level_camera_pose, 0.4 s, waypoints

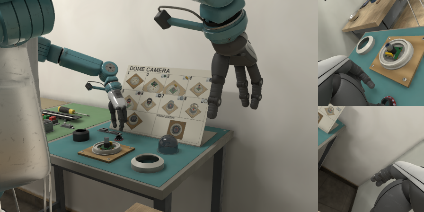R 130 118 508, 0 100 0, 71 0 70, 96, tips 15 -12 123, 21 106 124, 4 106 125. L -153 336 1085, 0 100 0, -57 0 82, 22, tips 15 -21 124, 16 -72 125, 6 -44 74. Base. Camera 392, 0 23 97, 100 -1 0
R532530377500600500571500570096t500500500i500500500m500500500 L462584521500600500443500582022t500500500i500500500m500500500 B500500500

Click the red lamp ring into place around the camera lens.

R533530377 L462589523500600500432500573022i500501500
